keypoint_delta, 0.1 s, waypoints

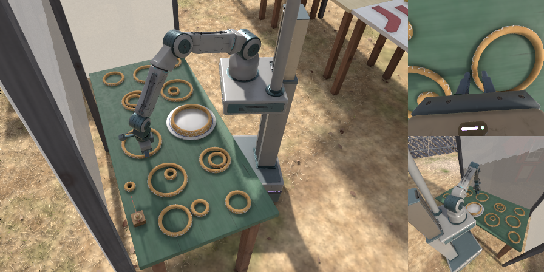R -279 1168 940, -4 99 10, -36 -11 93, 27. Base. Camera 1207, 0 75 66, 100 0 0

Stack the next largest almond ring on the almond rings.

R500515500500500500500500500 B500500500
